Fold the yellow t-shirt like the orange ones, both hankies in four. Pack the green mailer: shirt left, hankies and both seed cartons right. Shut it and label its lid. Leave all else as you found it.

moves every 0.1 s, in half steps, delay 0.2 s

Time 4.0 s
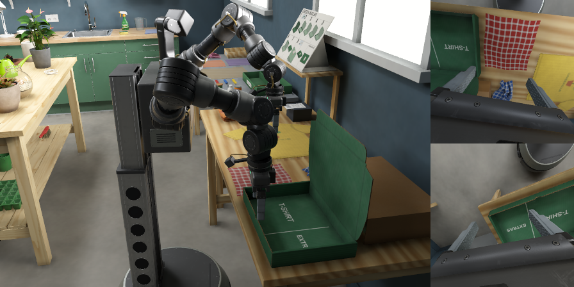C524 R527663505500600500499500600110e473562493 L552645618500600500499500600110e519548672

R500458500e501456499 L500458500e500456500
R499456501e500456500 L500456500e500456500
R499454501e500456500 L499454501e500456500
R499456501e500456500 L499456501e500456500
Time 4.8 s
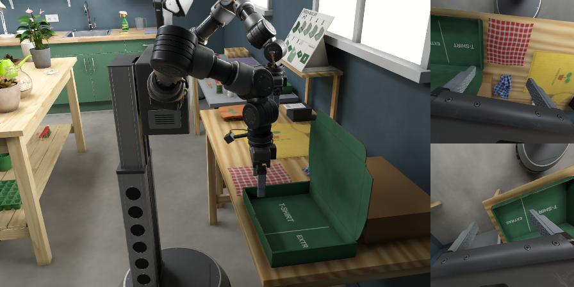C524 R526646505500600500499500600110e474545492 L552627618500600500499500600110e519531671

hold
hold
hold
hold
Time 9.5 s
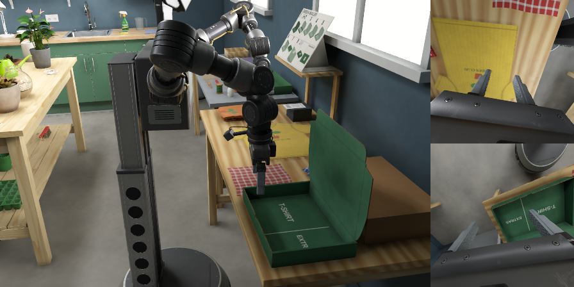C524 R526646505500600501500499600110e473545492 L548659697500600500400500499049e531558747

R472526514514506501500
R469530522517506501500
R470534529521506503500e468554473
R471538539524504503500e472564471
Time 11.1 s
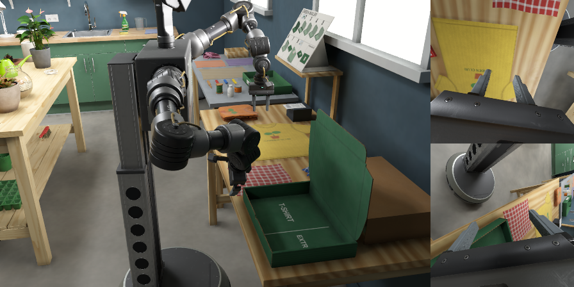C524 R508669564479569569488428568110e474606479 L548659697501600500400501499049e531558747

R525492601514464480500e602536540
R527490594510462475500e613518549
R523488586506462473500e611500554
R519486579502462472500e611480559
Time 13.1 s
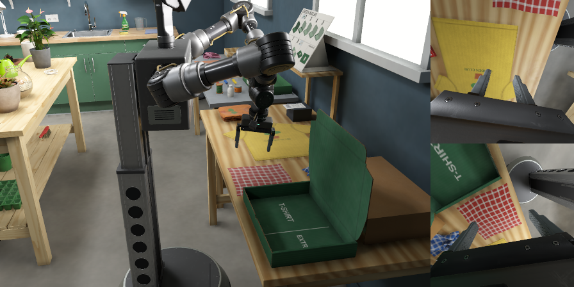C524 R532662599491599509401491504110e539557542 L548659698501600500400501499049e531558747

R519490483488494489500e493464528
R515492487491496492500e494476521
R509494492495498494500e495484515
hold
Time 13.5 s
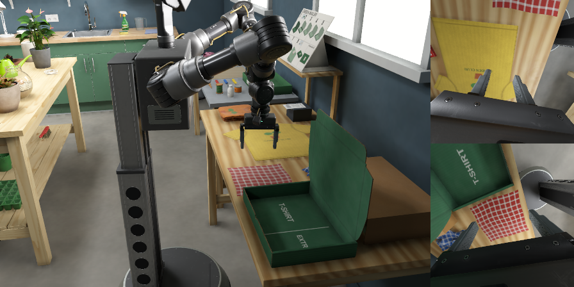C524 R536660595499600501400499500110e538550548 L548659698500600500400500499049e531558747

R501500499
hold
R500500500
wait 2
B500500504
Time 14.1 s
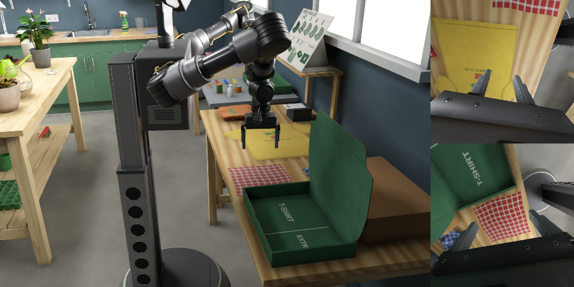C524 R537659595500600500400500500110e537549548 L548659698501600500400501499049e531558747

B500500510
B500500517
B500500523
R500500503500498500500 B500500529
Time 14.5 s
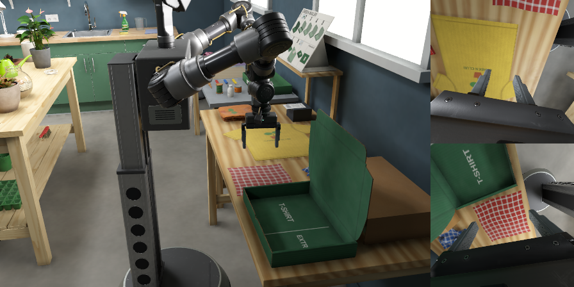C524 R538659597500600500400500497110e540549551 L547659700500600500400500496049e528558750

L500500503 B500500535
L498500501 B500500541
L498500501 B500500546
B500500552
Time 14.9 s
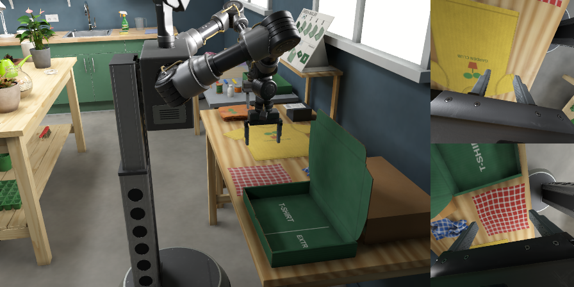C524 R541659608500600500401500486110e548549562 L539659711500600500401500486049e516558758

R499498503 B500500556
L498500501 B500500561
B500500566
B500500569
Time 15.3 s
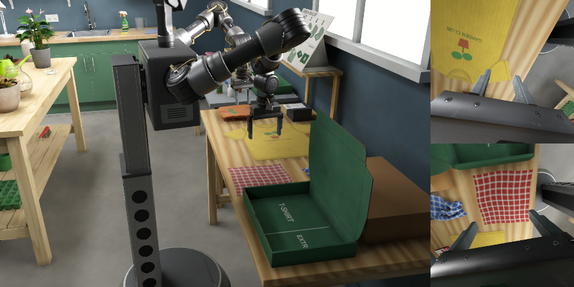C524 R545659626500600500405500469110e559549582 L525659728500600500405500469049e493558770

L498498501 B500500572
L498498501 B500500577
B500500579
B500500579
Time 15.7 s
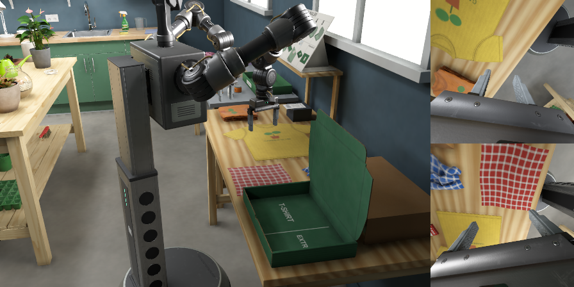C524 R545659650500600500414500448110e568549610 L502659745500600500414500449049e462558779

B500500582
B500500583
B500500584
B500500585
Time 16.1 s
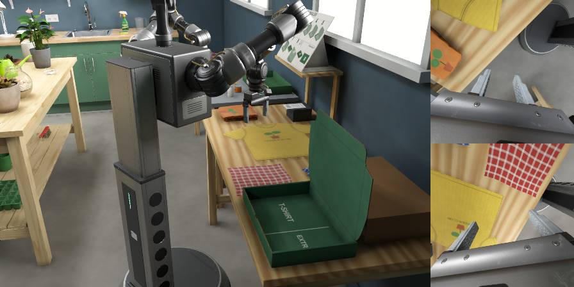C524 R539659673500600500427500431110e571549635 L477659756500600500427500431049e435558781

B500500583
B500500583
B500500580
B500500579
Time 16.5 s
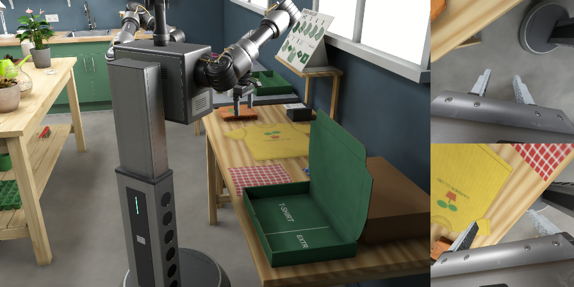C524 R524659700500600500450500413110e565549677 L441659762500600500450500413049e390558772

B500500577
B500500575
B500500571
B500500567
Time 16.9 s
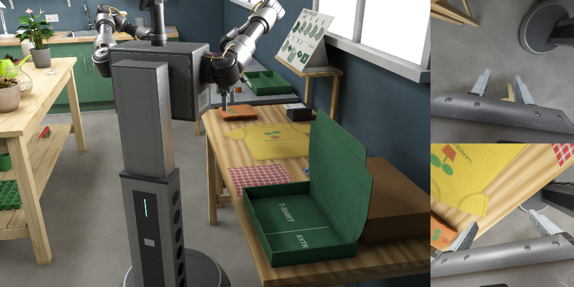C524 R507659718500600500472500404110e552549705 L412659759500600500472500404049e359558757

B500500563
B500500558
B500500553
L503500500 B500500548
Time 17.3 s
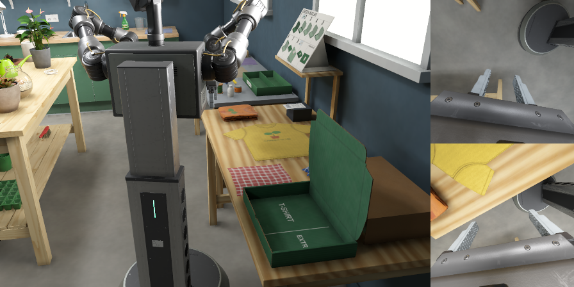C524 R489659730500600500491500400110e536549726 L388659751500600500491501400049e337558739

B500500543
B500500537
R502500499 B500500531
B500500525
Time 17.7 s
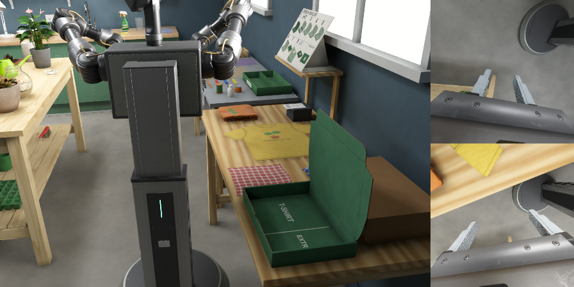C524 R476659736500600500505500400110e523549738 L374659744500600501505501400049e325558724

B500500519
R503500500 B500500512
L503500500 B500500506
B505500501
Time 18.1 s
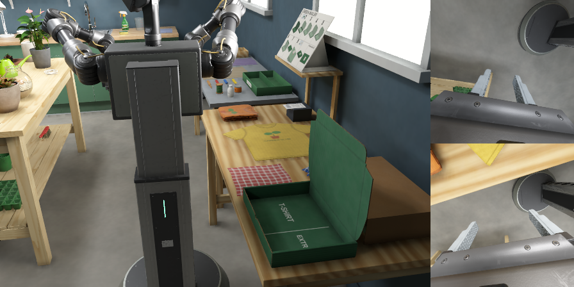C524 R470659738500600500511500401110e517549743 L367659739500600501511501401049e319558717

R502500499 B516500500
B529500499
L498504511 B541500499
L498504511497500500500 B551500500
